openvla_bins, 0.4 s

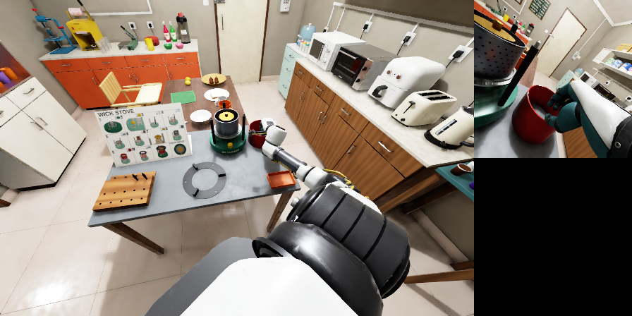R 143 -149 886, -5 25 97, 0 -97 25, 14, tips 15 32 124, 21 62 125, 4 61 125, -13 63 121, -28 64 109. Base. Head -41 49. Camera 713, 0 -65 -76

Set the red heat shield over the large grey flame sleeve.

129 133 134 127 129 130 38 128 128 128 128 128 128 128 128 128 128 128 128 128 128 128 128 128 128 128 128
